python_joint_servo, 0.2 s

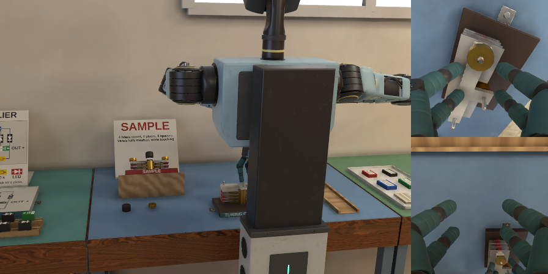R joints 61 76 -78 133 -104 79 56, 344 -241 158, 0 9 -100, -100 -1 0, 50, tips 18 -33 131, 19 33 131, -19 33 131, -19 -33 131. L joints 84 5 -113 108 -100 75 -55, 279 -26 94, -4 10 -99, -94 -33 0, 37, tips 19 27 131, 19 -26 131, -19 -27 131, -19 27 131. Torso joints 758. Base. Camera -1187 435 666, 95 -19 -26, -19 -98 2
right.servo_j([1.060, 1.330, -1.356, 2.318, -1.807, 1.371, 0.980])
right.gripper.move(0.050)
right.move_thumb(0.018, -0.033, 0.131)
right.move_index(0.019, 0.033, 0.131)
right.move_middle(-0.019, 0.033, 0.131)
right.move_ring(-0.019, -0.033, 0.131)
left.servo_j([1.469, 0.079, -1.972, 1.885, -1.738, 1.304, -0.953])
left.gripper.move(0.037)
left.move_thumb(0.019, 0.027, 0.131)
left.move_index(0.019, -0.026, 0.131)
left.move_middle(-0.019, -0.027, 0.131)
left.move_ring(-0.019, 0.027, 0.131)
torso.move(0.758)
base.move(0.000, 0.000, 0.000)

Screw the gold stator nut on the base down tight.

left.servo_j([1.440, 0.069, -1.938, 1.860, -1.744, 1.301, -0.662])
left.gripper.move(0.035)
left.move_thumb(0.019, 0.026, 0.131)
left.move_middle(-0.019, -0.026, 0.131)
left.move_ring(-0.019, 0.025, 0.131)
